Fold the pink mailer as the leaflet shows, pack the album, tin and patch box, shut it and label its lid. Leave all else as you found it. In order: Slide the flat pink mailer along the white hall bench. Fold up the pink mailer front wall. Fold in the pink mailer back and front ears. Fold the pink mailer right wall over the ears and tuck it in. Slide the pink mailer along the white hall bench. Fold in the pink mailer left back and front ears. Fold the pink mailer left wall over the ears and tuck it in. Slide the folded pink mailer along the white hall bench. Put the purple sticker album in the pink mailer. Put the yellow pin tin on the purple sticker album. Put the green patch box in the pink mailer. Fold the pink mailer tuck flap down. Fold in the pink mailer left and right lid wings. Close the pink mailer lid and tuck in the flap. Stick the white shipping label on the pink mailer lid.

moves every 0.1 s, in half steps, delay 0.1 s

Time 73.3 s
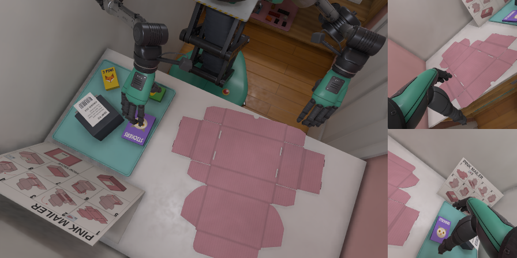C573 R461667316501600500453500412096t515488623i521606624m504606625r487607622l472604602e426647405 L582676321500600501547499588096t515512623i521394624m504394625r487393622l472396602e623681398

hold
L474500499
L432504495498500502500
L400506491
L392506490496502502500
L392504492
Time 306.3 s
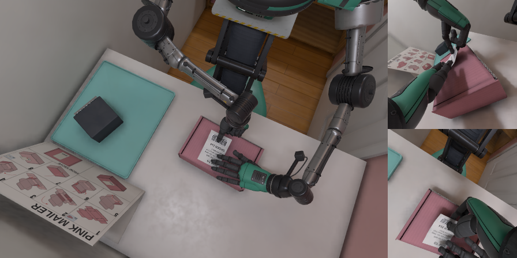C573 R517697300465579449546562564000t516539624i517551625m507545564r490543557l479542552e466641363 L533710273478597510589524460030t556396574i527357597m504347602r482355598l460379588e607660325

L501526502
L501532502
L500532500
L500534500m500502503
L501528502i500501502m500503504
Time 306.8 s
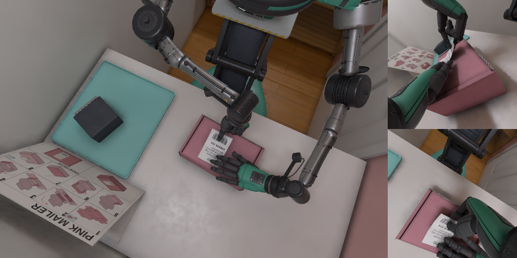C573 R517697300465579449546562564000t515539624i517551625m507545564r490543557l479542552e466642364 L532716273475596510588527460033t556396574i527354593m505342596r483352594l460379588e604662326

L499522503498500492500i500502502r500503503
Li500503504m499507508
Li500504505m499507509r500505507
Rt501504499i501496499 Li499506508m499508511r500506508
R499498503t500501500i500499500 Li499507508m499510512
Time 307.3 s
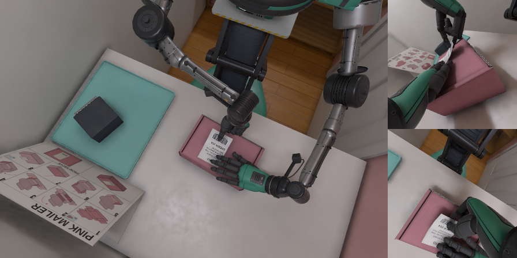C573 R517697300465579449546562564000t515539624i517551625m507545564r490543557l479542552e466642364 L532717273473596510587529461034t556396574i527353592m505341595r482352593l460379588e604662326

R500496504t500499500i500501500 Li500506507m499508510
R505488513t500499500i500502500 Li500507508m499509510r500506508
R508480523503502498500t500499499i499503500 Lm499509510r500507508
R507476533509504492500t500499499i499507501 Lm498510512r499508509
R495480532516506487500t500495500i498510500m500500502r500499501l500499501 Li497507508m497512512r498508509
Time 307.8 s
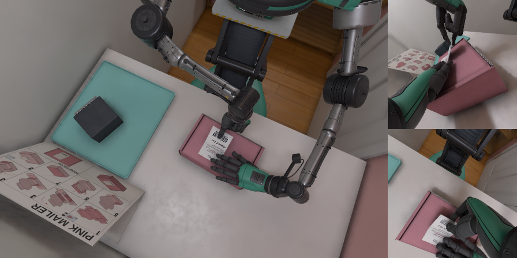C573 R518694305466581452548559565000t515536624i517552626m507545564r490543557l479542552e465642364 L532717274472595511586530460032t556396574i530354594m506343598r483353595l460379588e604662326

R461490517524508482500t500489501i498517499m500499505r500498504l500498503 Li496508509m497512513
R431502495530510476500t500492501i499512499m500499507r500500504l500499502 Li496508509r499508508
R420512483532512475500t500496500i499507499m500499506r500499504l501497503 Lm498512512
R425520480530512476500i500501500m500499505r500500503l500499505 Li496507508m498513513
R443528479527510478500 Li496507508
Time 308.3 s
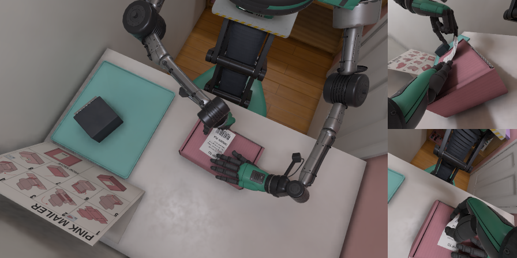C573 R504695306480595476563531571012t515528624i515566625m507544572r490541562l479538556e459643368 L532716274472595510586530459031t556396574i528356596m504345600r482355597l460379588e604662326

R461534480522508481500r500500502 L505524497498498485500m498513513
R481540486515504489500m500500501r500500502
R491540491l501500501 L506524499i496506507m498514513
R498526497 L514524513m499514514e526504506
Ri499502501r500499501 L523524528r501506507
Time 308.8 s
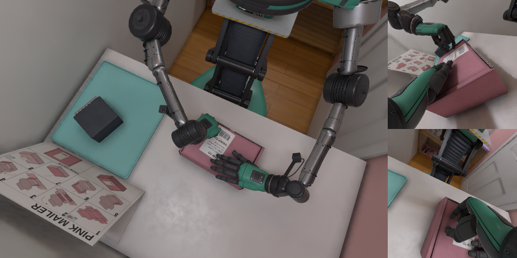C573 R500701305489599488568517572010t515528624i516563624m507543574r490541565l479539559e463645366 L532716275472595510586530459030t556396574i526356597m502346601r480356598l460379588e604662326

Ri499504502 L529526539i500507507r503506506
Ri499505502r500499501 L530526545i501506506
Ri499506503 L530524550i503506506m508514514r504506506
L530524550i503506506m509514514r505505506
Ri499507503 L530524550i504506505m510513513r506505506
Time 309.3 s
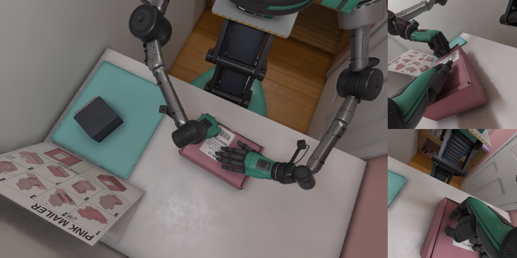C573 R500701305489599488567516572010t515528624i516563624m507543574r490540566l479539560e463645366 L538716284472596510588529463029t556396574i520357598m497347602r480357599l460379588e617666332

Ri498508502 L525524545i505506505m510513513
Ri498509502 L518524531i505505505m508513512r504504504
Li506506505m508513512
Ri498510502 L506524506i506506505m509513512r503503504
Li507505505r503503503
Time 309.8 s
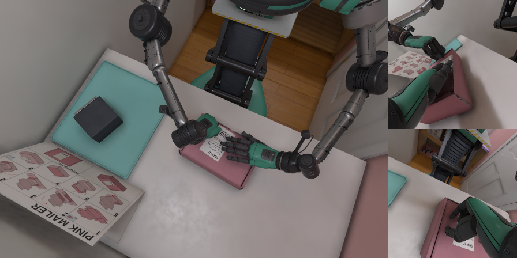C573 R500701305489599488567516572010t515528624i515564625m507543574r490540566l479539560e463645366 L541716291472596510588529463028t556396574i524359599m500347602r483357599l460379587e626666337

Ri498510502 L504524503m510513512
Ri498510502 L496524493i506504505m511513512r502503503
Ri498511502 L489524481i504505505
L484522472i502504505m509513512r500503503
L481522470i501503504r499503503
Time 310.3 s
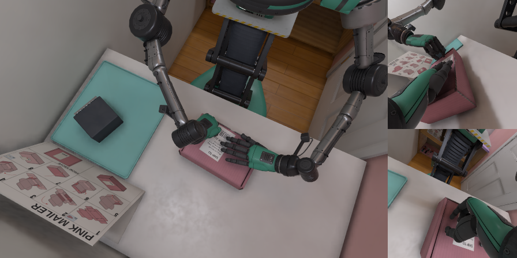C573 R500701305489599488567517572010t515528624i515563625m507543574r490540566l479539560e463645366 L540716288472595511587530461028t556396574i533359599m509347602r487356599l460378587e623666336

Ri497513502 L486522478i497503503m501512512r498502502
Ri497514502 Li495502503m496511512
Li494502503m492511512r497502502
Ri497515502 Li494502503m491511512r496502502
L493522492i496504504m489510511r496502502l500498497
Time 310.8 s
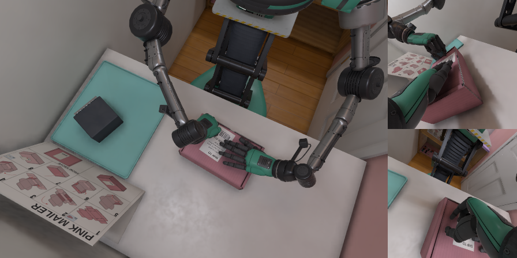C573 R500701305489599488567517572010t515528624i515563625m507543574r490540566l479539560e463645366 L538716286472595511586530459029t556396574i531357598m517347602r486356598l460378587e618666333

Ri497516502 L487522480i496504504m488510511r495502502
L480522468i495502502m488510511r495502502
Ri497517502 L478520460m488511511l499498498
L478520460i495503503m488511511
Ri497517502 L486520471i496503503m489512512
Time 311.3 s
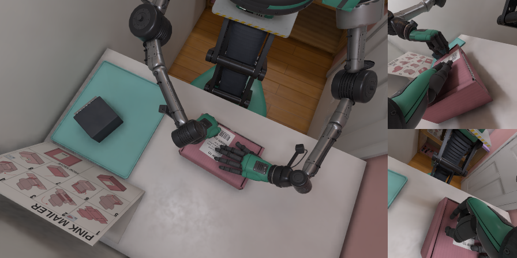C573 R499701305489599488567517572011t515528624i515564625m507543574r490540566l479539560e463645366 L534716281472595511586530458030t556396574i527356597m510346601r482355597l460378586e612665330

Ri497517502 Lm491513513l500499498
Ri498518502 Lm491514513
Lm490514513l500501500
L500518491m489514514r499502503
Ri497519502 L503500498i497503504m489515514
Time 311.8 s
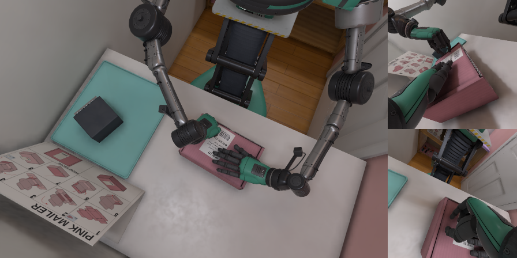C573 R499701304489599487568517572011t515528624i515564625m507543574r490540566l479539560e463645366 L533716279473596511586529458030t556396574i526356596m508346600r481355597l460377585e609664328

R497520495 L509480509m489515514r500503503e536492503
R498500497 L518474524i499502503r501502501e554492511
R497474499i497518501 L526478543i502499498m495510508r502499498
R495452507 L532492553i503498497m501509507r501497497
R488440520i501493499e462478514 L532506558m504505505
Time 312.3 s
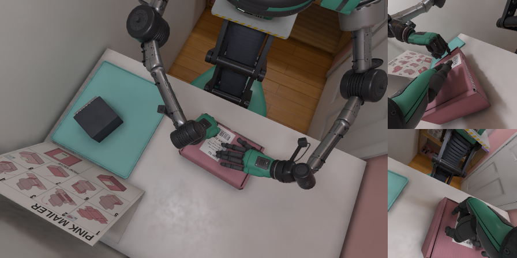C573 R499698304488599488567517572019t515528624i513582627m507543574r490540566l479539560e462644366 L537711285477597510588525460023t556396574i525359599m494358612r482357599l460378585e619664331

R476442539i502485499 L525522545m505498499
R463448553i502485499 L517536530m506496498
R454450558e431478545 L509546516m507498499
R454452560e431468548 L503550510m508502503
R454450562i500498500e434458550 L499538507m509504505
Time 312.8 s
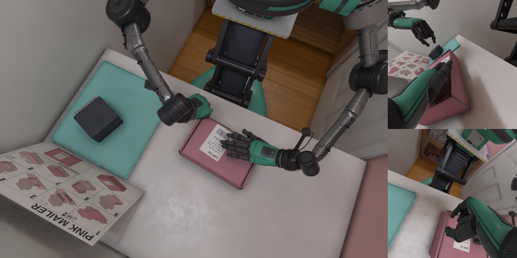C573 R490682317488598486567519572012t515528624i515567626m507543574r490540566l479539560e445637376 L542716292474596510588528461031t556396574i527355595m496344599r482353595l460378585e628666338

R458454560e445466549 L500530509i500501502m509507508r500502502
R470472537e467480532 Li500501502m510508510
Li500503504m511509511r501504505
R497500499502500499500 Lm510510512r501504505l500499500
R501500497 Lm509511512
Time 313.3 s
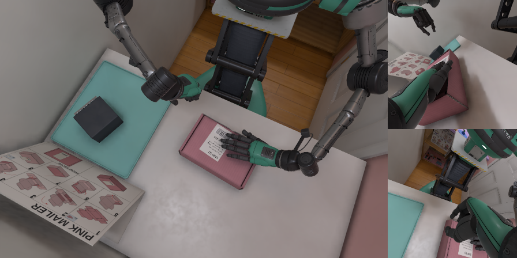C573 R484675326488598487567518572012t515528624i515566626m507543574r490540566l479539560e437633383 L542718293472595510588530462034t556396574i527353593m501342596r482352593l460377584e627667338

Rt500497500i500503499 L501514506i500505506m509512513r501505506
Rt500491500i500508499 L503490505i500506507m509513514r500506507
Rt500486500i500513500 L508464502i500507508r500506507
Rt500483500i500517500 L527450487498500492500m506512512r501505506
L547446469500492500500i500499500m503509508r500500501
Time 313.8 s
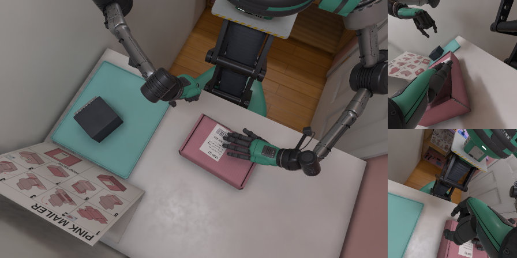C573 R484675325488598487567518572027t515518624i515576625m507543574r490540566l479539560e437633383 L543713293476596510588526461025t556396574i527359600m510352607r482357600l460376585e628665338

Ri500507500 L564448455503488505500i500497497m496496497r500498498
L573450450504486507500m494492493r500497497
L576452448502486508500i500498497m494491491
L569456452502486508500i500497497e528470501
L542472469503490505500r500499498
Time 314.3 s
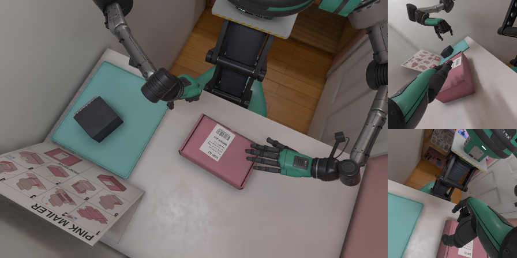C573 R484675325488598487567518572041t515508624i515586625m507543574r490540566l479539560e437633383 L560699281469595509590532472028t556396574i527359600m505348604r482355597l460377585e637659338

L516488488
Li500499498r500499499
Lr500501501
Li500501500
Lr500501501
